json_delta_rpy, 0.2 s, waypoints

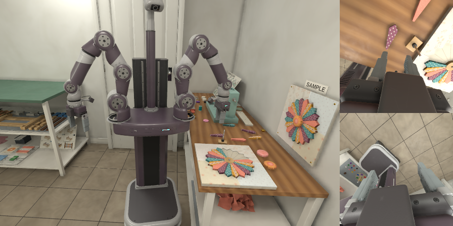R 92 -393 128, 0 0 -100, -56 -83 0, 94. L 67 414 130, 2 0 -100, 100 7 2, 40. Base. Camera 1006 -48 576, -91 14 -38, 14 99 3

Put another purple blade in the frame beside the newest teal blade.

{"left": {"position": {"x": -20.3, "y": 5.0, "z": -15.4}, "rotation": {"roll": 0.1, "pitch": 0.7, "yaw": -10.0}}, "base": {"forward": -0.2, "left": 0.0, "turn_left": 0.0}}
